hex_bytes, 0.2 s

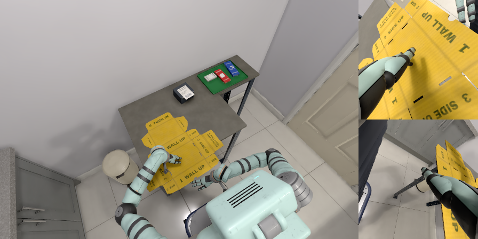R 89 1068 213, 14 99 0, -99 14 0, 25, tips 47 87 62, 23 120 81, 3 129 85. L -132 1011 313, -30 93 -21, -73 -37 -58, 16, tips 47 -87 62, 22 -120 81, 13 -112 99. Base. Camera 1852, -6 85 53, 100 7 0

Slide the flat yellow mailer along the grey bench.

7FD8007FB8018007F6AE68008008008008008008008008005987DF7927876BB97AC2F8008008008008008007B37647A1800800800
